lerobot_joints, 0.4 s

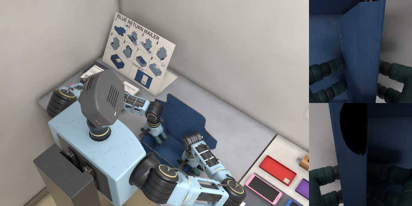R joints 50 41 -84 104 54 -81 -23, 388 -150 -2, 0 -6 -100, 3 100 -6, 3, tips 19 -8 107, 19 11 107, -19 11 107, -19 -8 106. L joints 49 30 -81 99 53 -86 -24, 394 86 8, 0 3 -100, 4 100 3, 23, tips 18 13 110, 19 -26 110, -19 -26 110, -19 14 110. Torso joints 802. Base. Camera -309 -546 1410, 48 43 -77, 66 -75 0
{"right_j1.pos": 50.2, "right_j2.pos": 41.1, "right_j3.pos": -84.2, "right_j4.pos": 104.1, "right_j5.pos": 54.3, "right_j6.pos": -80.7, "right_j7.pos": -23.0, "right_grip.pos": 2, "right_thumb_x.pos": 18.6, "right_thumb_y.pos": -8.3, "right_thumb_z.pos": 106.6, "right_index_x.pos": 18.6, "right_index_y.pos": 10.7, "right_index_z.pos": 107.4, "right_middle_x.pos": -18.6, "right_middle_y.pos": 10.9, "right_middle_z.pos": 107.2, "right_ring_x.pos": -18.6, "right_ring_y.pos": -8.0, "right_ring_z.pos": 106.2, "left_j1.pos": 49.0, "left_j2.pos": 29.8, "left_j3.pos": -80.9, "left_j4.pos": 98.9, "left_j5.pos": 52.7, "left_j6.pos": -85.5, "left_j7.pos": -23.7, "left_grip.pos": 20, "left_thumb_x.pos": 18.5, "left_thumb_y.pos": 13.3, "left_thumb_z.pos": 109.6, "left_index_x.pos": 18.6, "left_index_y.pos": -25.5, "left_index_z.pos": 109.8, "left_middle_x.pos": -18.6, "left_middle_y.pos": -25.6, "left_middle_z.pos": 109.9, "left_ring_x.pos": -18.6, "left_ring_y.pos": 14.1, "left_ring_z.pos": 109.9, "t1.pos": 801.7, "forward.pos": 0.0, "left.pos": 0.0, "turn_left.pos": 0.0}

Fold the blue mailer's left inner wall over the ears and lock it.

{"right_j1.pos": 49.7, "right_j2.pos": 40.5, "right_j3.pos": -84.6, "right_j4.pos": 102.4, "right_j5.pos": 54.1, "right_j6.pos": -80.1, "right_j7.pos": -23.4, "right_grip.pos": 0, "right_thumb_x.pos": 18.6, "right_thumb_y.pos": 0.5, "right_thumb_z.pos": 99.6, "right_index_x.pos": 18.6, "right_index_y.pos": -4.7, "right_index_z.pos": 94.4, "right_middle_x.pos": -18.6, "right_middle_y.pos": -3.6, "right_middle_z.pos": 94.2, "right_ring_x.pos": -18.6, "right_ring_y.pos": 5.4, "right_ring_z.pos": 95.0, "left_j1.pos": 48.5, "left_j2.pos": 29.2, "left_j3.pos": -81.5, "left_j4.pos": 97.1, "left_j5.pos": 51.8, "left_j6.pos": -84.7, "left_j7.pos": -24.2, "left_grip.pos": 6, "left_thumb_x.pos": 18.4, "left_thumb_y.pos": 10.1, "left_thumb_z.pos": 105.9, "left_index_x.pos": 18.6, "left_index_y.pos": -17.2, "left_index_z.pos": 105.4, "left_middle_x.pos": -18.6, "left_middle_y.pos": -17.4, "left_middle_z.pos": 105.7, "left_ring_x.pos": -18.6, "left_ring_y.pos": 8.4, "left_ring_z.pos": 104.6, "t1.pos": 800.6, "forward.pos": -0.2, "left.pos": 0.0, "turn_left.pos": 0.0}
